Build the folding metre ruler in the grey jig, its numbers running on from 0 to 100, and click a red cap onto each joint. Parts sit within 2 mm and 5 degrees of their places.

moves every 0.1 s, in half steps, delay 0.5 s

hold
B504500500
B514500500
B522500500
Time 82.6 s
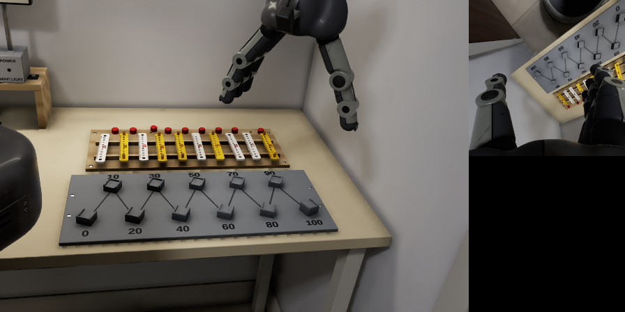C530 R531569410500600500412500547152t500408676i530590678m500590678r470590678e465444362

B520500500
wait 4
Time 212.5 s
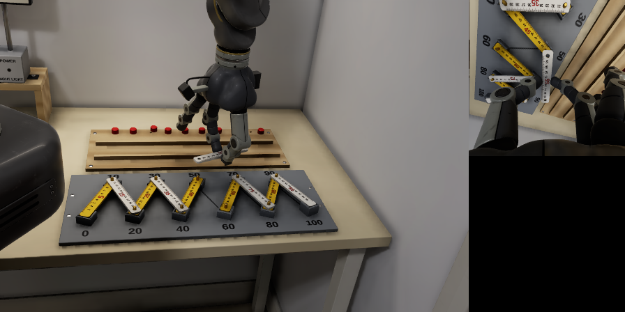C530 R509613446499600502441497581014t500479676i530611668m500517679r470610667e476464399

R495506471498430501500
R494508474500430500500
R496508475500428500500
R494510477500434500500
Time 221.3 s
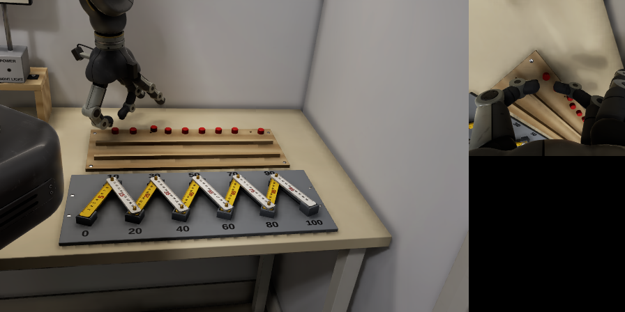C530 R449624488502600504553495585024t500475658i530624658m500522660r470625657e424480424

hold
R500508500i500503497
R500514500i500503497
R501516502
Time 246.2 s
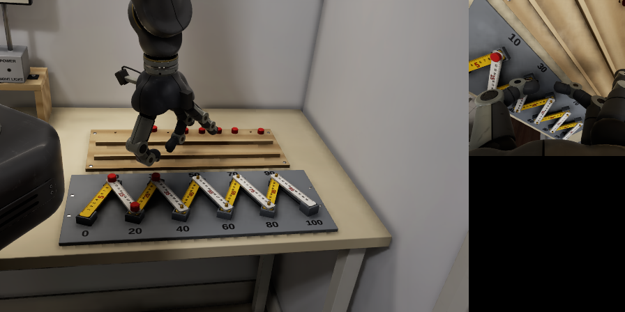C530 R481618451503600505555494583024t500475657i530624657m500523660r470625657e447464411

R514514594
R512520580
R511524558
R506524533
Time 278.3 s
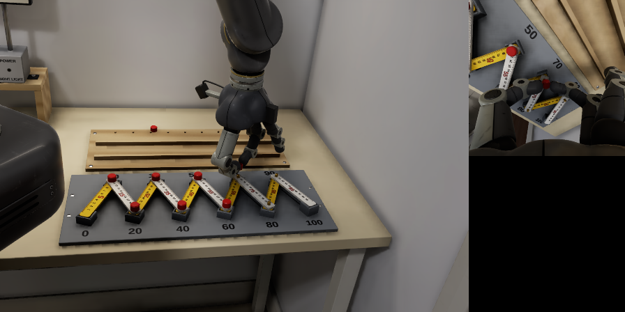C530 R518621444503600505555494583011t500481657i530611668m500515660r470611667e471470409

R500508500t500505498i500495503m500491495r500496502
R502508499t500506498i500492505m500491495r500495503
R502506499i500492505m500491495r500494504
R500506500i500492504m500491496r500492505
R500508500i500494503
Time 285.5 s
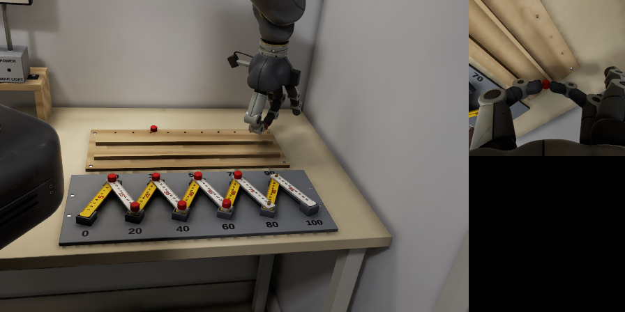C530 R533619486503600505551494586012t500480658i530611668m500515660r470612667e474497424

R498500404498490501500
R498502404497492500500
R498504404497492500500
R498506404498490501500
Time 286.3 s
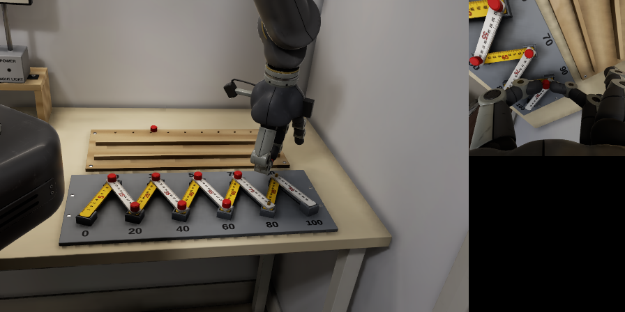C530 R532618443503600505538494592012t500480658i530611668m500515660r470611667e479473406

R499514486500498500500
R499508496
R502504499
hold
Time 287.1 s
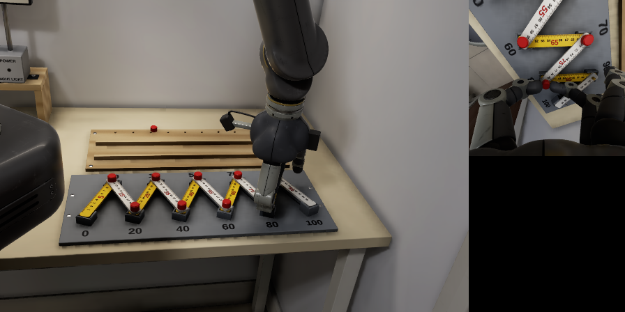C530 R532623423502600505530494595012t500480658i530611668m500515660r470611667e487468395

R500508500t500506497i500493504m500491495r500494504
R500506500i500492505m500491495r500492505
R500506500t500506497i500492505m500491495r500492505
R500508500i500492504m500491496r500492505
R500508500r500492504
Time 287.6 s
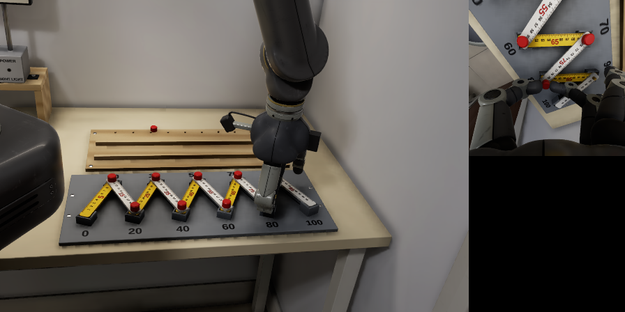C530 R532623422502600505530495595011t500481658i530610668m500514660r470611667e487468395

R500508500i500496502
R500510500i500497501
R500512500
Rr500499501
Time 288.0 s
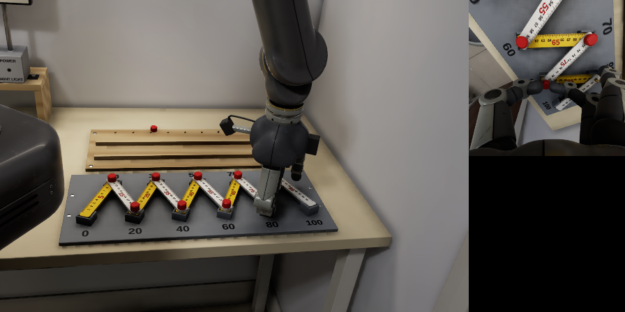C530 R532625422502600505530495595009t500481657i530602673m500514659r470603672e488469395

R500510500
hold
hold
R500504500t500504499m500493497
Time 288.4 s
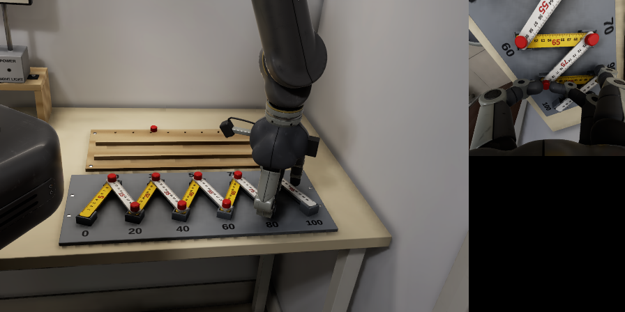C530 R532626422502600505530494595009t500481657i530596676m500514659r470596676e489470396

R500500500t500501500m500497500
R500500500t500499500m500501500
R499500498t500498500m500502500
Rt500497500m500503500
R500500500t500495500m500504499
R500498500t500495500i500514493m500507500r500515492
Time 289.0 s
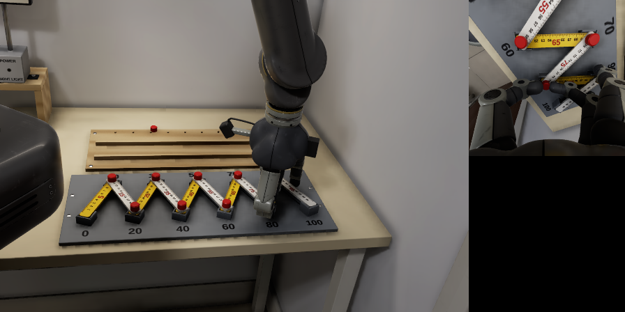C530 R532626422502600505530494595010t500481657i530595676m500514659r470595677e489470396

R498494501t500498501i500517491m500505501r500521488
R495480504i500516490m500503501r500520487
R492470512t500500501i500516489r500514489
R475470530500498500500i500513491r500509492
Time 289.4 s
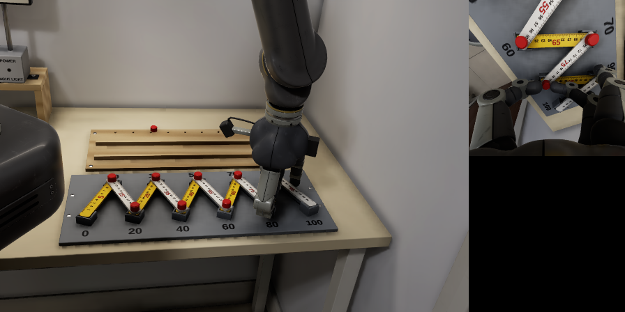C530 R532625422502600505530495595015t500479657i530595676m500517660r470595677e489470396

R456478551500494500500i500509493
R443484566498490501500e449494536
R436490574498488501500i500503497r500506494
R435496575500488500500r500503497
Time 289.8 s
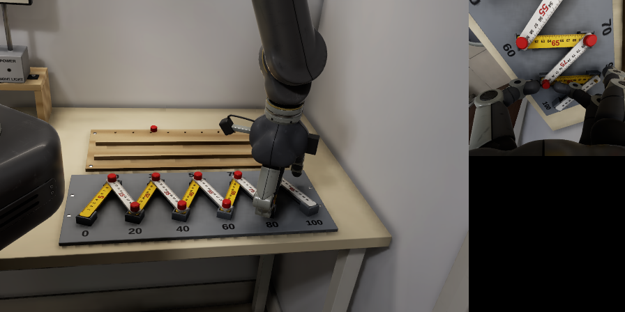C530 R531623423502600505530495595023t500475657i530610668m500522660r470615665e487468395

R435498575500486500500
R435500575500486500500
R435500575500486500500r500503497
R433500576500486500500
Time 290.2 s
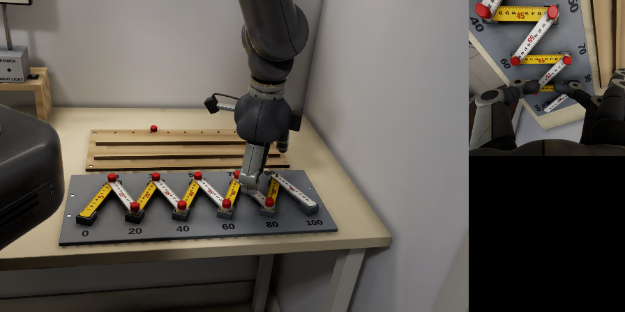C530 R523618433501600505526495596024t500475658i530622659m500522660r470619662e479465399

R436500577502486499500
R435504575500486500500r500506495
R436506574500486500500
R435506575501484502500
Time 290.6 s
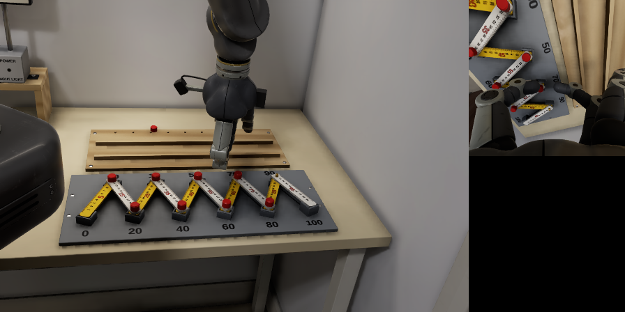C530 R508617449501600505516495599024t500475658i530622659m500522660r470617663e468467407

R435506575501484502500r500505496e460528530
R435510575502484499500r500505496e458532531
R435514572502484499500r500505496e467534529
R448516560501484502500r500504496e476534527
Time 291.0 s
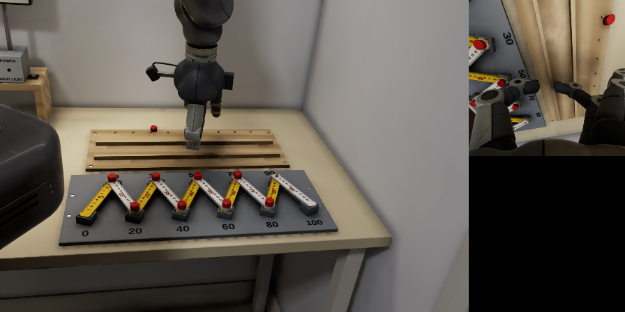C530 R494618466501600505506495600024t500475658i530622659m500522660r470616665e459470414

R462520546501488502500r500502498e483532524
R477522529502492499500r500503497e492526516
R488520514e500518510
R495514504e502510506
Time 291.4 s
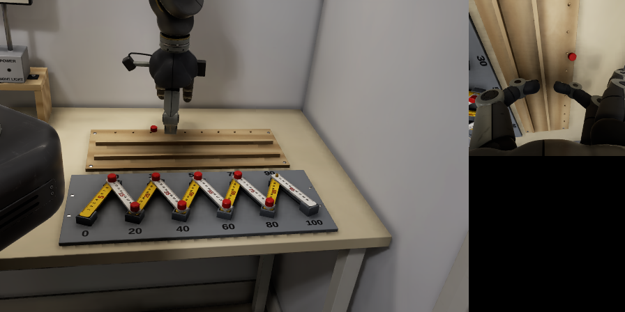C530 R479620483500600505493495600024t500475658i530622659m500522660r470621660e450477421

R500506500501500502500e501504502
hold
R500500500
hold
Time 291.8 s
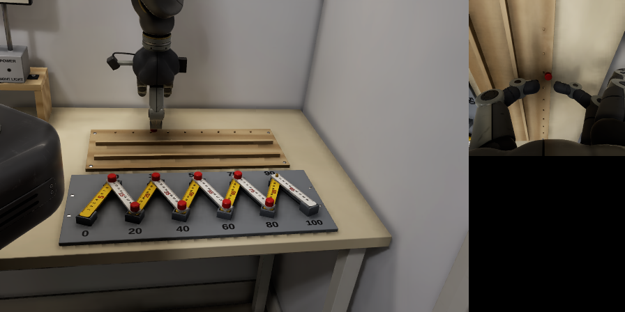C530 R470625494500600504484496599024t500475658i530622659m500522660r470622659e446485427

hold
R500500500500492500500
R498500501500482500500
R500500503500480500500
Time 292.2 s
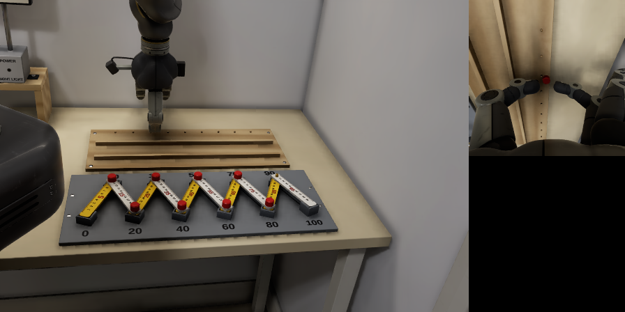C530 R470626494499600505484495599024t500475658i530622659m500522660r470622659e446485427

R501500502500482500500
R500506500500488500500
R500512500
R500516500
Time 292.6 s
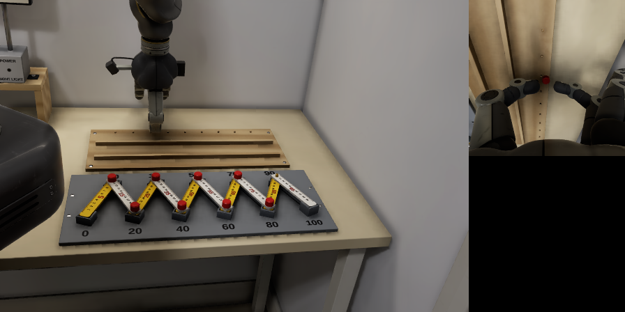C530 R469626494499600505480495598024t500475658i530622659m500522660r470622659e447485427

R500516500
R500514500
R500510500
hold
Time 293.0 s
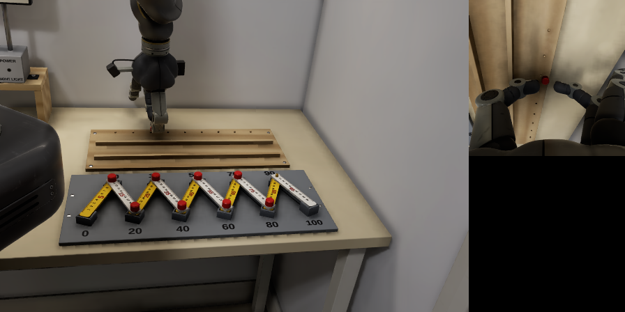C530 R469627495498600505468495595024t500475658i530622659m500522660r470622659e448486427

hold
Rt500504500m500496500r500502498
Rt500505500m500495500
Rm500495500
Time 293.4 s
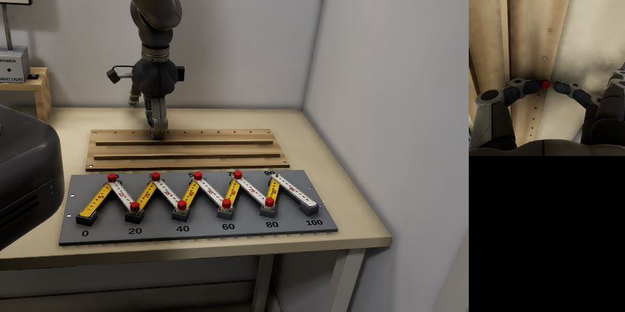C530 R469630495498600505469495595024t500475658i530622659m500522660r470622659e449488428

Rt500500501m500495500r500503497
Rt500498500m500495500
Rm500495500
Rt500499500m500499500
Rt500502500i500501499m500498499r500502498
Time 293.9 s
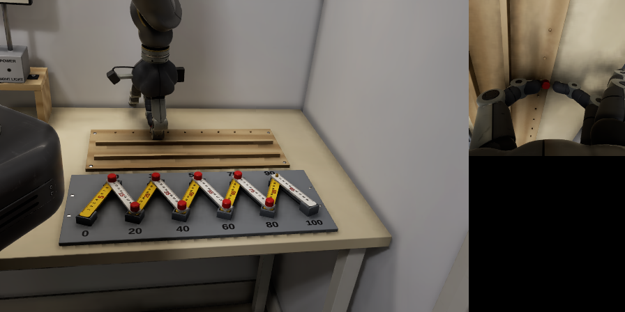C530 R469630495498600505469495595018t500478657i530622659m500520660r470621660e449488428

Ri500498501r500499500
R500494500t500503500i500497502r500499501
R500486500i500498502m500497499r500499500
R503474498t500503499r500501499
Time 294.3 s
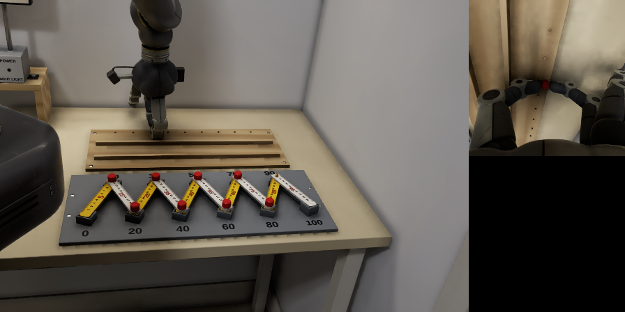C530 R469630495498600505469495595013t500477657i530622659m500514660r470621661e449488428

R509464493i500502498
R529462479500506500500t500503499r500495503
R549466466500512500500
R568472454500518500500
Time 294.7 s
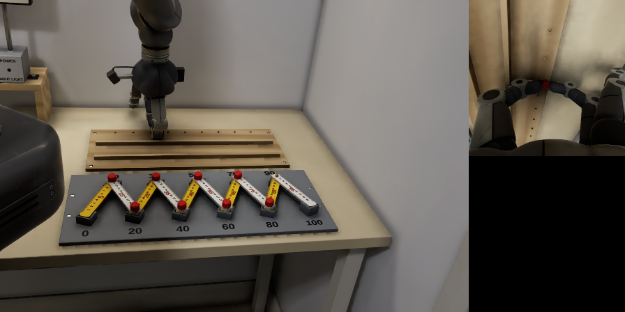C530 R469630495498600505469495595012t500478658i530615665m500514660r470617664e449487428

R577480446500524500500r500498502
R582488442498528501500
R582494442498530501500
R582496442500530500500
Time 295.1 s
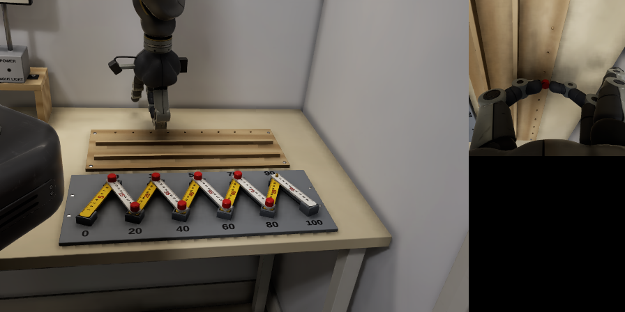C530 R472623492499600505470495595011t500479658i530614666m500514660r470616664e450482425

R582496442500530500500
R582498442500532500500e532494485
R580500444498532501500
R580502444497532500500
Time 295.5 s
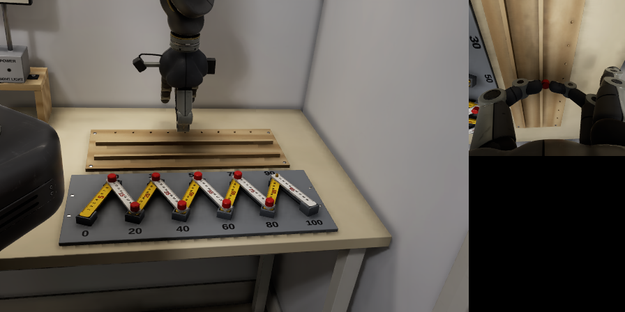C530 R491618480499600505490495599011t500480658i530612668m500514660r470612667e459475418

R583502444499532498500
R582504442502534499500
R580508444500536500500
R567510452500532500500
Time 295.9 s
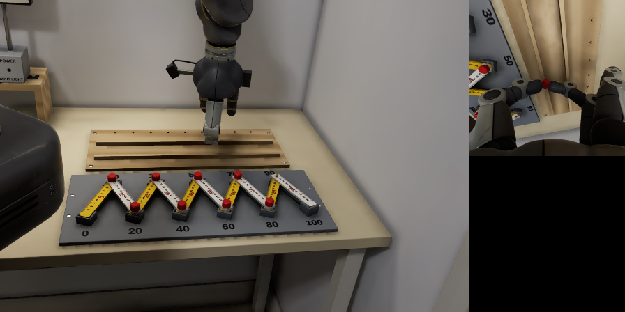C530 R509618467501600506514494599011t500480658i530612668m500514660r470611668e467474414

R551512464500526500500
R534514475499518498500
R520514487500510497500
R508512494
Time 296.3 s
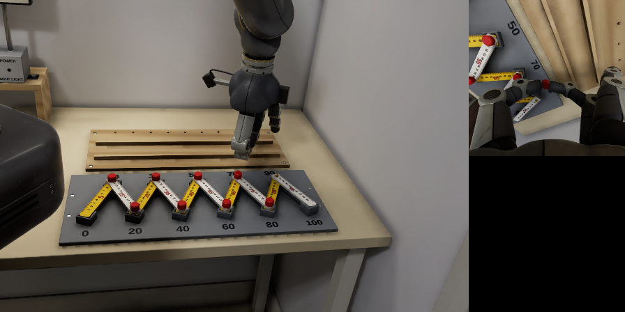C530 R525618456502600505536495593011t500480658i530612668m500514660r470611668e473474411

R502506499
R498502501500500500500
R498500501
hold
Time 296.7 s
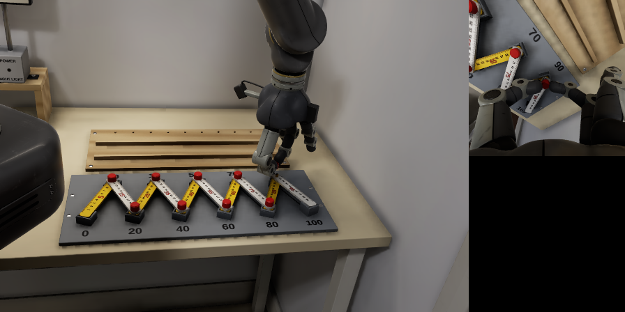C530 R537621447503600504554495584011t500480658i530612668m500514660r470611668e480477410

hold
Ri500505496m500496498
R500502503i500503497m500495498r500499501
R500506503t500503498i500502498r500498501
